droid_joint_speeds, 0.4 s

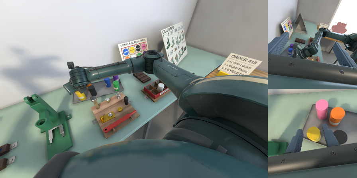R joints 81 23 -90 96 40 -66 -111, 587 -12 104, 69 18 -70, 26 -97 0, 48. L joints 69 36 -22 81 -51 82 -38, 501 150 430, -2 -100 -7, -100 2 7, 110. Torso joints 394. Base. Head -36 45. Camera 95 -48 468, 57 -42 -70, -59 -81 0

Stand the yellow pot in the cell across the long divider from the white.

[-0.01, -0.02, -0.01, -0.03, 0.00, 0.02, -0.02, 0.56, 0.00, 0.00, 0.00, 0.00, 0.00, 0.00, 0.00, 0.00, 0.000, 0.000, 0.000, 0.000, 0.00, 0.00]
